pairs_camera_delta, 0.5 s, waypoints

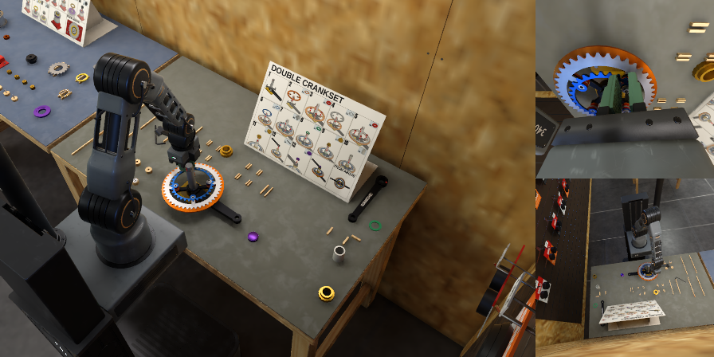R -254 -40 1575, 0 63 78, 45 -69 56, 14. Base. Camera 1273, 0 -63 -78

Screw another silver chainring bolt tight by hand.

position x=+9 y=-5 z=+5 rotation rx=+0.1 ry=+28.9 rz=+35.6 grip=-14 | base forward=+0 left=+0 turn_left=+0.0
